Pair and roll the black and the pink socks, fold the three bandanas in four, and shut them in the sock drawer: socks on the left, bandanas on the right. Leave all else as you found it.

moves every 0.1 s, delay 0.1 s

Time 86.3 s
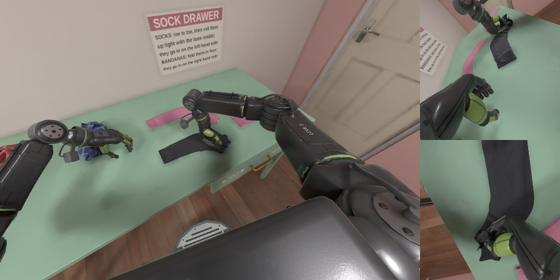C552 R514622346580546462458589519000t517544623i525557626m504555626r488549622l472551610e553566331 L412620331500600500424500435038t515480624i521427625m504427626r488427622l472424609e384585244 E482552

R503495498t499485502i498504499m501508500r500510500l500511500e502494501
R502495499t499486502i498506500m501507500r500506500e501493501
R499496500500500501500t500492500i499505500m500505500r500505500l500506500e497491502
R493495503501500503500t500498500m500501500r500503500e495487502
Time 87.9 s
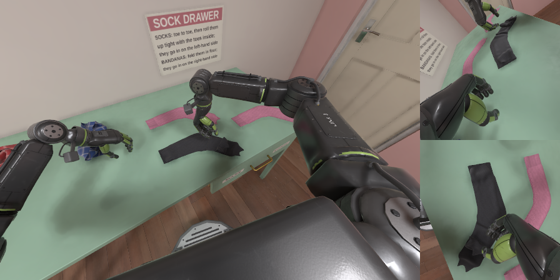C552 R505611350559576473431565532027t515526625i521568625m504567625r488568622l472571610e565554332 L412620331500600500424500435038t515480624i521427625m504427626r488427622l472424609e383585244 E482552

hold
hold
R502500499
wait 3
R505499498501500503500
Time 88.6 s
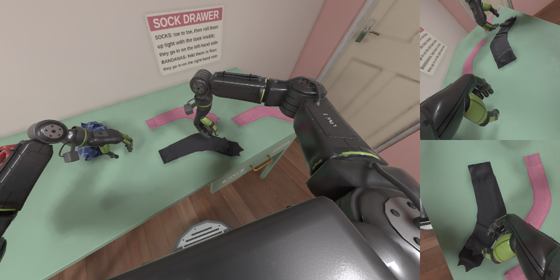C552 R505611350559576472431565532027t515526625i521568625m504567625r488568622l472571610e565554332 L412620331500600500424500435038t515480624i521427625m504427626r488427622l472424609e383585244 E482552

R510500496502500506500i500499500l500499500
R516501493504500510500
R521501491506499513500r500499500
R524501490506499515500t500501500
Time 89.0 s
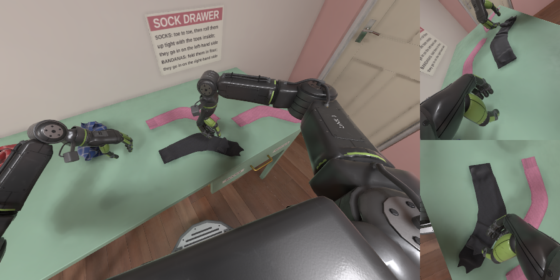C552 R509611349552582475426558534026t515526625i521567625m504567625r488568622l472570610e574555330 L412620331500600500424500435038t515480624i521427625m504427626r488427622l472424609e384585244 E482552

R524501490506499516500t500502500
R523502489506500515500t500501500m500499500
R523502489506500515500t500501500r500499500l500499500
R523503490506499515500i500499500
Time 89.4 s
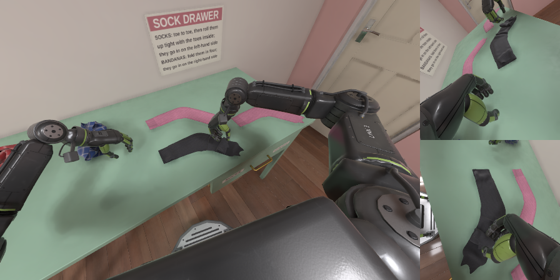C552 R518613345532593485415536538025t515527625i521567625m504567625r488567622l472570610e595557320 L412619331500600500424500435038t515480624i521427625m504427626r488427622l472424609e383585244 E482552

R522504491507499515500
R520509491506500515500
R517513492506500515500
R514518493505500513500
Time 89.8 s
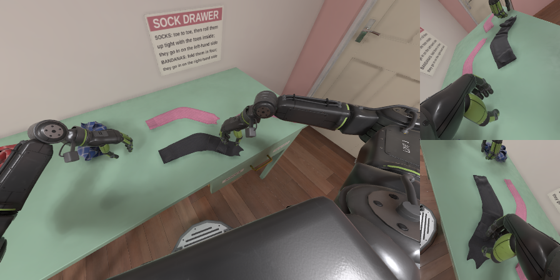C552 R526616341510599495409511539024t515528625i521566625m504567625r488566622l472569610e612558305 L412619331500600500424500435038t515480624i521427625m504427626r488427622l472424609e383585245 E482552

R511521494504500510500
R507519496503500506500
R502513498
R500506499
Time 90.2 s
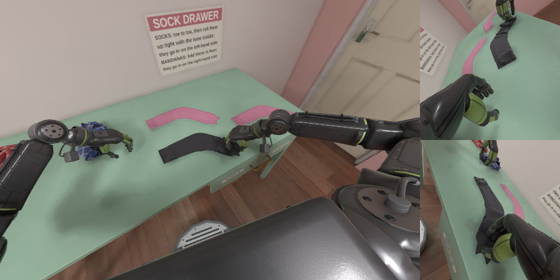C552 R530624339495600502408495539024t515528625i521566625m504566625r488566622l472569610e619557296 L412619331500600500424500435038t515480624i521427625m504427626r488427622l472424609e383585245 E482552

hold
hold
R500499499
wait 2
R499499500
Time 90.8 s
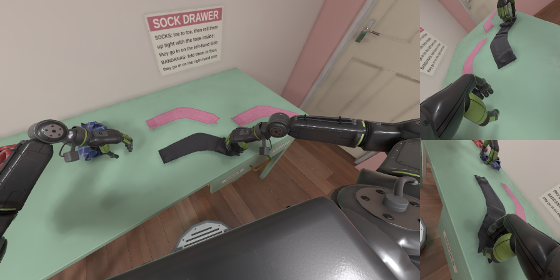C552 R531626339495600502408495539024t515528625i521566625m504566625r488566622l472569610e619558296 L412619331500600500424500435038t515480624i521427625m504427626r488427622l472424609e383585245 E482552

R498498500
hold
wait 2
R500500499
R500501499
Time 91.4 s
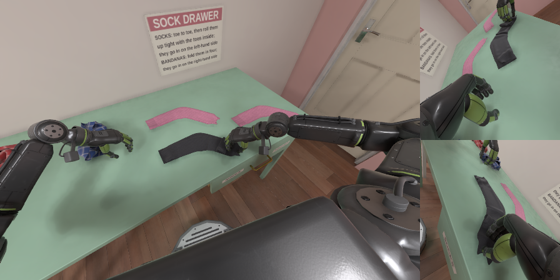C552 R530626340495600502408495539024t515528625i521566625m504566625r488566622l472569610e619558296 L412620331500600500424500435038t515480624i521427625m504427626r488427622l472424609e383585245 E482552

R500502499
R500502499
R500502499
R500503499
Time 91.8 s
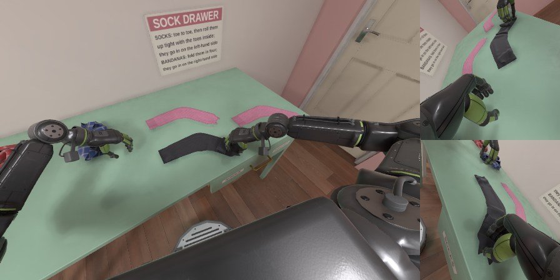C552 R530627340495600502408495539024t515528625i521566625m504566625r488566622l472569610e619559296 L412620331500600500424500435038t515480624i521427625m504427626r488427622l472424609e383585245 E482552

Rt500499500
hold
hold
R500502499t500504500i500499500m500499500r500495500l501494500
Rt501512497i500495499m500497499
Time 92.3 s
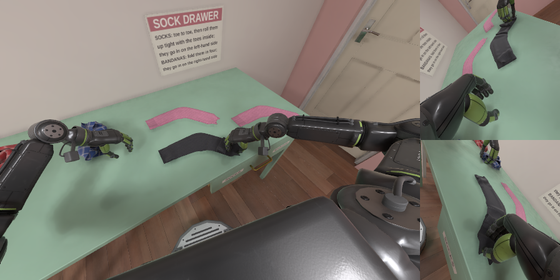C552 R530627340495600502408495539024t515528624i521566625m504566625r488566622l472569610e618559297 L412620331500600500424500435038t515480624i521427625m504427626r488427622l472424609e383585245 E482552

R499502499t502522493i500489497m500494498
Rt504530488i500484495m500491497r500497500l500498500
R499500500t503523489i500486495l500498500
R499500500t502517492m500494498r500497500l500498500
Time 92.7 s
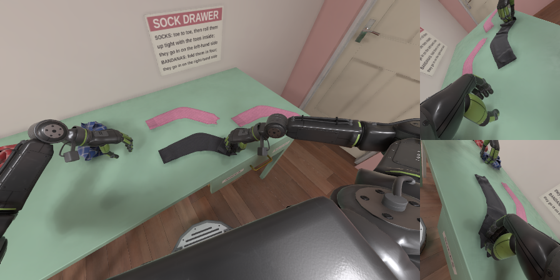C552 R530628340495600502408495539000t516545620i521559623m504561623r488561622l473563610e618559297 L412620331500600500424500435038t515480624i521427625m504427626r488427622l472424609e383585245 E482552

Rt502516492i499487495l500497500
R499501499t502517492i498486495m500495499r500497500
R499502499l500498500
R499502500t502517491i499485495m500495499r500498500l500498500
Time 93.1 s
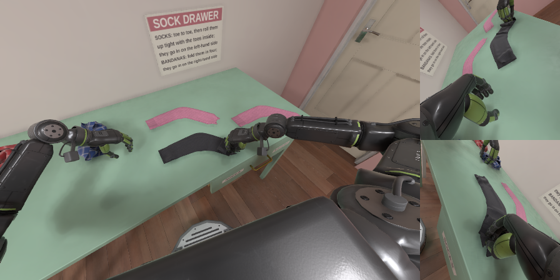C552 R529628340495600502408495539000t516547619i522559624m504558623r488559622l473560610e618559297 L412619331500600500424500435038t515480624i521427625m504427626r488427622l472424609e383585245 E482552

R499502500t503518491i500484494m500495498r500498500l500498500
R499502500t503519491m500495498r500498500
Ri499484494m501494498l500498500
Rt503519490
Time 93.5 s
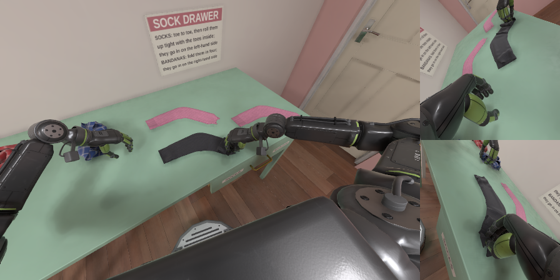C552 R529628341495600502408494539000t516547620i522559624m504557623r488556622l472558610e618560298 L412620331500600500424500435038t515480624i521427625m504427626r488427622l472424609e383585245 E482552

Rt503519490i498483494r500499500
R500502499t503520490
Rm500494498r500498500l500499500
Rt503521489i499483493m500493497
Ri499482493l500498500
hold
R501501500499501498500i500482493r500499500
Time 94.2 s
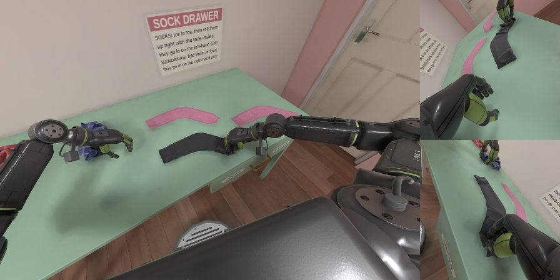C552 R528628340494600502408494539000t515547620i520558625m504556624r488553622l472555610e618560298 L412619331500600500424500435038t515480624i521427625m504427626r488427622l472424609e383585245 E482552

R500498501498501496500t504522489
R498492501497500492500
R496486502495500487500
R493483503494500484500i499481492m500492497
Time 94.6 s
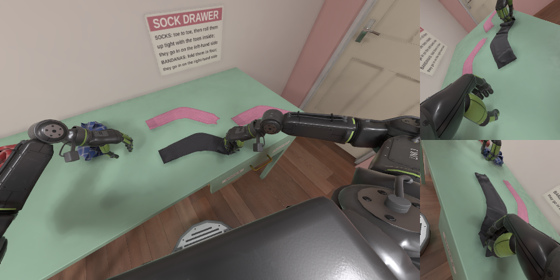C552 R528625341503600498408504540000t515547621i521559625m504556624r488552622l472554610e616560300 L412620331500600500424500435038t515480624i521427625m504427626r488427622l472424609e383585245 E482552

R491486503494500484500r500499500
R490489503494500484500t504522488l500499500
R489491504493500484500i498481492
R488493505493500484500
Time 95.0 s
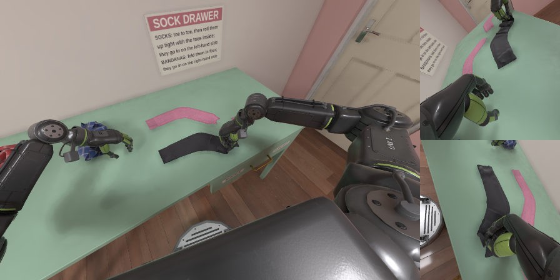C552 R525620342527596488412529538000t516547621i522558625m503555624r488551622l472554610e606561311 L412619331500600500424500435038t515480624i521427625m504427626r488427622l472424609e383585245 E482552

R488494505494500484500
R487495504494499484500
R486497505493500484500
R485500505493500484500
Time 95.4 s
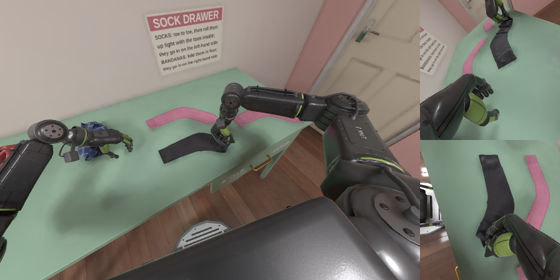C552 R520618344549585479422553534000t516547621i522558625m503555624r488551622l472553610e590560323 L412620331500600500424500435038t515480624i521427625m504427626r488427622l472424609e383585244 E482552

R484503506494499484500
R484504506494499484500t503522488
R484505506494500484500
R486504505495500487500m501492497
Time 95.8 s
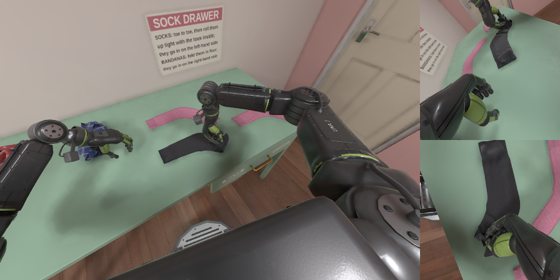C552 R515619346565570471436572527000t516547621i522558625m503555624r488551622l472553610e570560330 L412620331500600500424500435038t515480624i521427625m504427626r488427622l472424609e383585244 E482552

R490502503497500491500
R496501501498500495500
Rm501492496r500499500
Rt503523488i498480492
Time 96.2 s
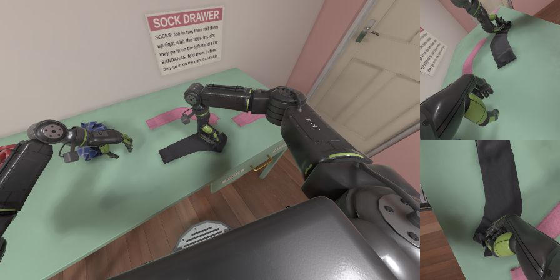C552 R511619348575557467448582523000t516547621i522558626m503555625r488551622l472553610e557561332 L412620331500600500424500435038t515480624i521427625m504427626r488427622l472424609e384585244 E482552

R501499500501499500500l500499500
hold
R500499499500500500500m501491496r500499500
hold
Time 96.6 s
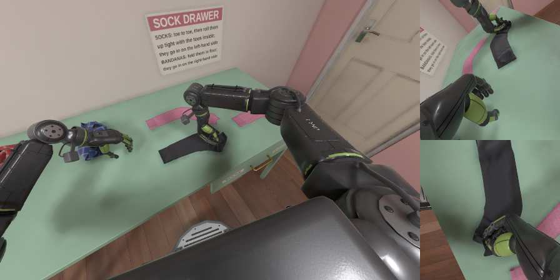C552 R511619348575557467448582523000t516548621i527555625m503555625r488550622l472552610e556561332 L412620331500600500424500435038t515480624i521427625m504427626r488427622l472424609e383585244 E482552

Rt503523487l500499500
R498501500500500499500
R495502501499499497500
R491503501498497495500
R489503502498497494500t503522488i493484493
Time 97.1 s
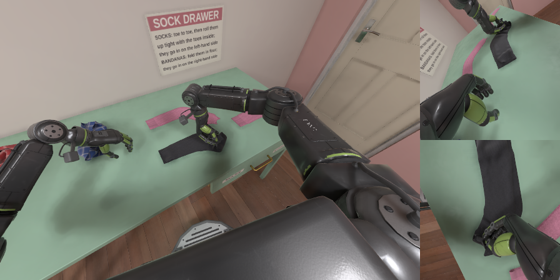C552 R510620349577555467449584522000t516548621i527555625m503555625r488550622l472551610e553561332 L412619331500600500424500435038t515480624i521427625m504427626r488427622l472424609e383585244 E482552

R493501501499498496500t502514493i493489495m501494497r500502500l500502500
R499498500t500497500i494497498m501501499r500507500l500507500
R502496499t500487503i497503500m501505500r500507500l500509500
R503495499t501482504i498506500m501507500r500507499l500510500
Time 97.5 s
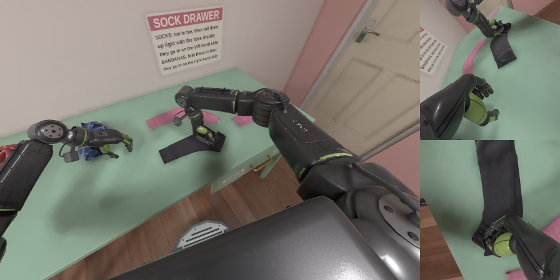C552 R507621349581549468454587518000t514548621i523556625m503556625r488552622l472553610e546562331 L412620331500600500424500435038t515480624i521427625m504427626r488427622l472424609e384585244 E482552

R501495499t502483503i498506500m501506500r500508500
R498495500500500501500t500491501i499505500m500504500r500507500l500506500
R492495503500500502500t500498500
R488496505501500503500t500499500i501502500m500502500r500504500l501504500
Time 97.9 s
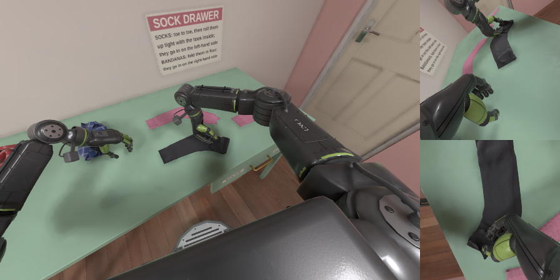C552 R507619349581550469454587518016t515531624i521562625m504562625r488560621l472563610e546561331 L412619331500600500424500435038t515480624i521427625m504427626r488427622l472424609e383585244 E482552

R488494504502500505500r500502500e494493500
R491491503503500507500t500497500i500504500m500504500r500504500l500503500
R496487502504500511500
R499485501505500514500t500496500i500504500m500504500r500504500l500504500
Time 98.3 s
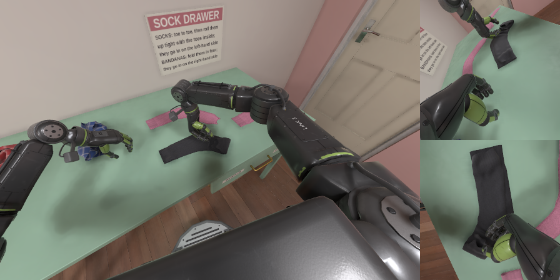C552 R501617351577556470447583521021t515529624i521564625m504565625r488565622l473568610e545559332 L412620331500600500424500435038t515480624i521427625m504427626r488427622l472424609e384585244 E482552

R500483501506500516500i500503500
R500484500506500515500t500497500i500503500m500503500r500503500l500503500
R500487500504501511500
R500491499502501507500
